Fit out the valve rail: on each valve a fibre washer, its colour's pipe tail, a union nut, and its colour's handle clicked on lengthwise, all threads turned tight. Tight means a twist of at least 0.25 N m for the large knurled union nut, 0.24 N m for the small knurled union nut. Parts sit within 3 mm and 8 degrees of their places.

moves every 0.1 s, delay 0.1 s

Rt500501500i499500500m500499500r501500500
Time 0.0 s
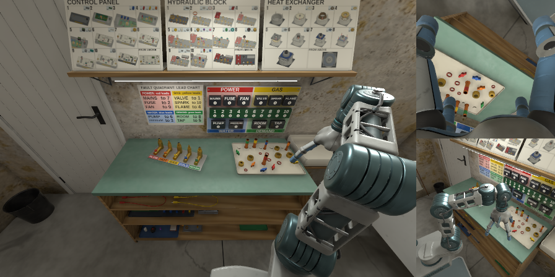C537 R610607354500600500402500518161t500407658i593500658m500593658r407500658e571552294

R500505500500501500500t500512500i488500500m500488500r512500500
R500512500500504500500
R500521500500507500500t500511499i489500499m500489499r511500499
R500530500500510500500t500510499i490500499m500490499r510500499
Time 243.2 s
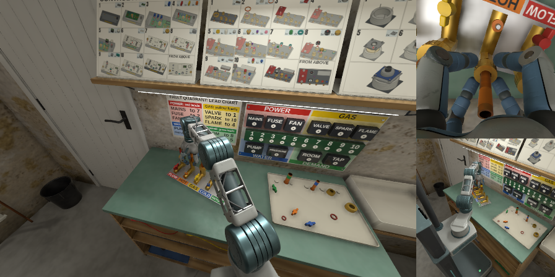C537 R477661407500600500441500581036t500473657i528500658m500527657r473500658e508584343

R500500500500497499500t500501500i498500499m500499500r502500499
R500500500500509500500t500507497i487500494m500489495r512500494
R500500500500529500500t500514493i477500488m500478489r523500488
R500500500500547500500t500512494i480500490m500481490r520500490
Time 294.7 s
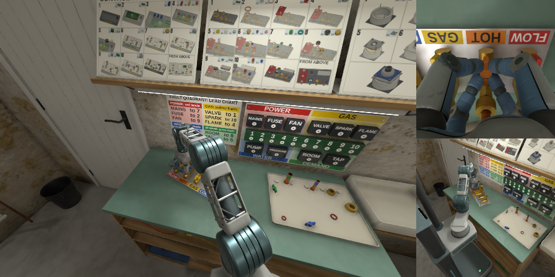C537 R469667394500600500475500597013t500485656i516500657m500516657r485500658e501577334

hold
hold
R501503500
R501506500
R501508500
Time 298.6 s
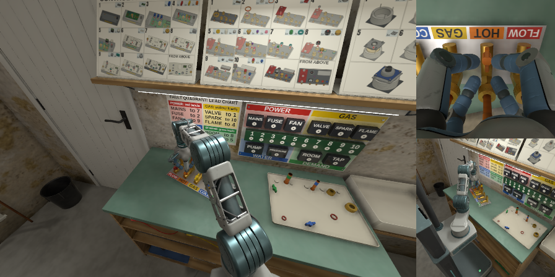C537 R470656393500600500475499597031t500475658i525500657m500525657r475500658e503573331

R536463488e519477480
R544474486t500506500i495500500m500496500
R549487483t500501499i499500499m500498499r502500499
R553496483t500505498i493500497m500492497r507500497
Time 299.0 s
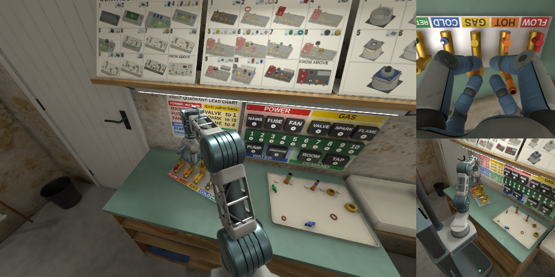C537 R482641390499600501475499597024t500479658i521500657m500522658r480500658e512563322

R553503483t500502500i497500500m500497500r501500500
R552506483t500505498i493500497m500493497r507500497
R553507483t500509496i487500494m500487493r514500493
R553507483t500499501i502500501m500502501r498500501
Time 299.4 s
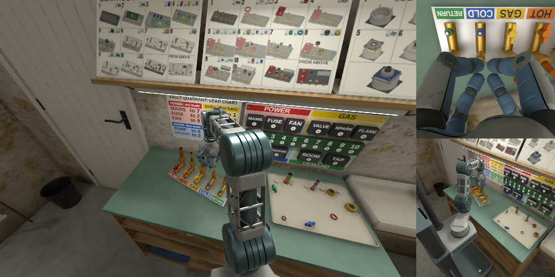C537 R506640382499600501475499597014t500484657i516500656m500516656r484500656e523557314

R552507483t500501500i499500500m500498500r501500500
R552507484t500495502i506500503m500505503r493500503
R553507483t500497501i504500502m500503502
R553507483m500504502
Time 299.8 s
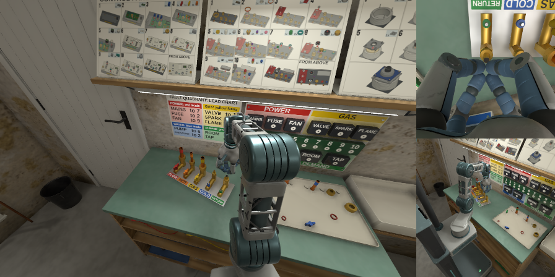C537 R526643376499600500475499597009t500486656i514500655m500514655r487500655e533554307

R552507483t500499501r498500501
R552507483
R552506483
R552506483
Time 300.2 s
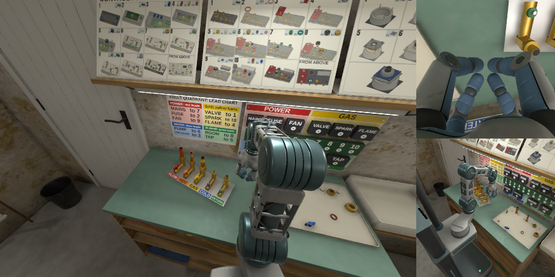C537 R551646368499600500475500597016t500483657i517500657m500517657r482500657e541553302

R552507484
R552507484
R552507483e517500501
R552507483
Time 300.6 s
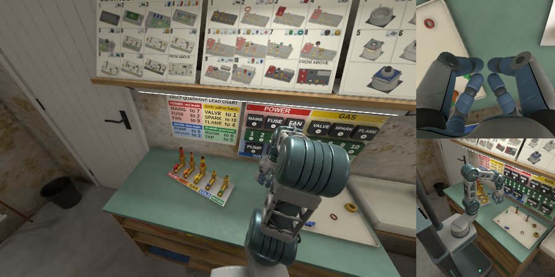C537 R573649361499600500475500597016t500483658i517500657m500517657r482500657e550552301

R552507483
R553507483
R553507483
R552507484
